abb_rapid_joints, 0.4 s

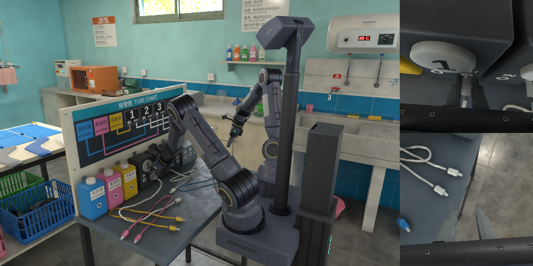R joints 2 16 -40 105 20 41 -78, 418 -426 117, 32 14 -94, 39 -92 0, 30. L joints -23 50 -2 96 -85 28 93, 595 40 58, 60 1 -80, 2 -100 0, 14. Torso joints 515. Base. Camera -293 976 691, 52 -80 -31, -84 -54 -1
T_ROB_R: MoveAbsJ [2.2,16.0,-39.9,105.4,20.3,41.5,-78.0], vmax, fine, tool0;
T_ROB_R: g_MoveTo 29.9;
T_ROB_L: MoveAbsJ [-22.8,50.3,-1.8,96.5,-84.9,28.1,92.9], vmax, fine, tool0;
T_ROB_L: g_MoveTo 14.5;
Set_torso [515.0];
Set_base [0.0,0.0,0.0];

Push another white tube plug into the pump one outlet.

T_ROB_R: MoveAbsJ [2.2,16.3,-39.8,105.2,20.4,41.6,-77.9], vmax, fine, tool0;
T_ROB_L: MoveAbsJ [-21.8,51.3,-1.6,94.4,-84.4,27.4,91.0], vmax, fine, tool0;
T_ROB_L: g_MoveTo 0.0;
Set_base [-0.3,0.0,0.0];
